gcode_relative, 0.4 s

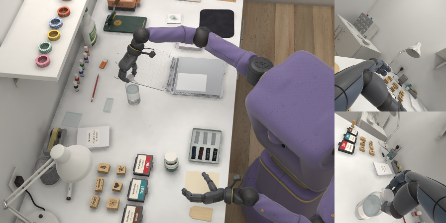R 563 -627 166, 1 0 -100, 100 7 1, 23, tips 17 19 106, 26 58 107, 7 58 107. L 666 -30 170, 14 -99 -8, -99 -14 -1, 83, tips 17 11 104, 26 -92 107, 7 -92 107. Camera 1205 649 1729, -33 -51 -79, -80 59 -5

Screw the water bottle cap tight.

T1 G91 G1 X0.1 Y0.1 Z0.0 A0.0 B0.0 C0.0 S9.0
T1 M100 (thumb) -5.2 -24.1 9.4
T1 M100 (index) 0.0 16.8 7.8
T1 M100 (middle) 0.0 9.7 3.8
T2 G91 G1 X0.0 Y0.1 Z0.0
